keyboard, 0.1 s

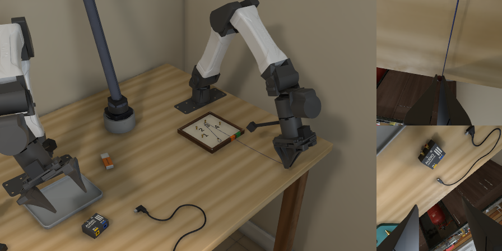R -260 664 671, 53 78 -33, 83 -40 40, 75. L 278 769 913, 26 90 -36, 76 4 64, 9. Camera 792, 0 57 82, 100 0 0

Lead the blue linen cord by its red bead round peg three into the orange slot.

L> d7 s7 x2
